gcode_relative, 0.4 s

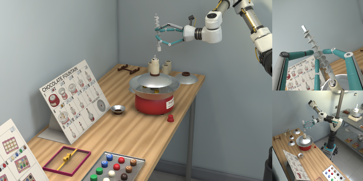R 636 -287 427, 90 -43 -10, -30 -44 -85, 30, tips 0 -21 198, 21 12 200, -17 8 198. Base. Camera 824 1848 1078, -3 -91 -42, -100 4 0

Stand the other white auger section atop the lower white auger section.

G91 G1 X5.7 Y7.7 Z-10.7 A-1.3 B-2.6 C0.6 S15.2
